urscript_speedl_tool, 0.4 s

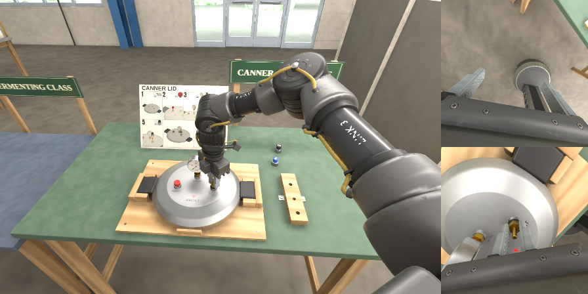R -22 563 518, 0 100 0, 63 0 -77, 19. L -495 378 106, 0 100 0, 91 0 42, 110. Base. Head -25 38. Camera 660, 0 62 79, 100 0 0

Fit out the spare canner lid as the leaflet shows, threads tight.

speedl(in_tool([0.001, -0.002, 0.002, -0.02, -0.01, 1.65]), a=5) # right
rq_move(255) # right
speedl(in_tool([0.000, 0.000, 0.000, 0.00, 0.00, 0.00]), a=5) # left
rq_move(0) # left
set_base([0.000, 0.000, 0.000])
set_head([0.00, 0.00])
